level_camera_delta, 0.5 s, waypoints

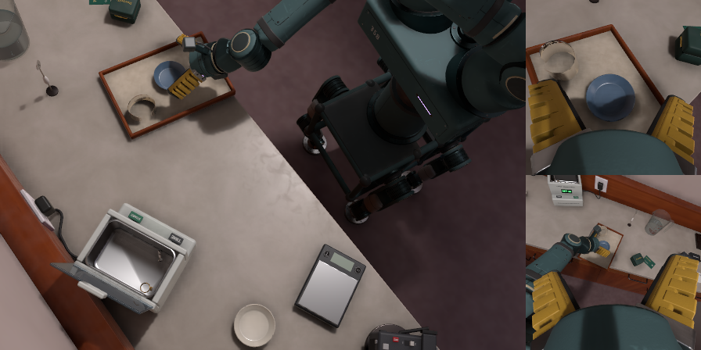R 102 728 790, -61 59 -53, -78 -34 52, 87. L -78 1105 609, -80 59 8, 10 1 99, 87. Camera 1170, 10 94 31, 99 -11 0

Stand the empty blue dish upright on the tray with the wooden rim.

R500500500500500500501 L532432496501500500501
